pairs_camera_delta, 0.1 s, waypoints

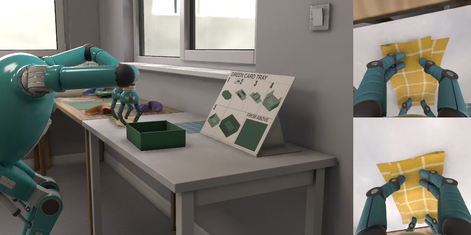R -223 20 1953, 0 99 17, -97 4 -23, 28, tips 0 -23 146, 12 22 147, -12 22 147. L -282 -5 2104, 1 98 17, 97 -5 22, 28, tips 0 23 145, 12 -21 147, -12 -22 147. Base. Camera 365, -1 -99 -17

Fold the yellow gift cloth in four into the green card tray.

R: position x=-1 y=-3 z=-1 rotation rx=+0.0 ry=+0.0 rz=+0.1 grip=+9 thumb thumb_x=+0 thumb_y=-6 thumb_z=+0 index index_x=+0 index_y=+4 index_z=+0 middle middle_x=+0 middle_y=+3 middle_z=+0 | L: position x=+1 y=-4 z=-1 rotation rx=+0.0 ry=+0.4 rz=+0.0 grip=+7 thumb thumb_x=+0 thumb_y=+4 thumb_z=+0 index index_x=+0 index_y=-4 index_z=+0 middle middle_x=+0 middle_y=-4 middle_z=+0 | base forward=+0 left=+0 turn_left=+0.0
